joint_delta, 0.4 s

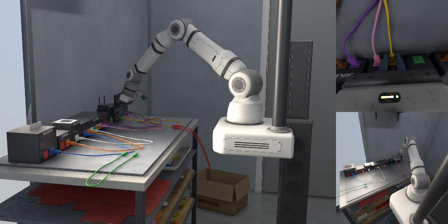R joints 25 51 83 19 29 -41, 705 -270 43, 35 0 -93, -1 100 0, 21. Torso joints 546. Base. Camera -19 1758 434, 22 -96 -17, -97 -23 0

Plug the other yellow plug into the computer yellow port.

R502461511487527513500 B500500500
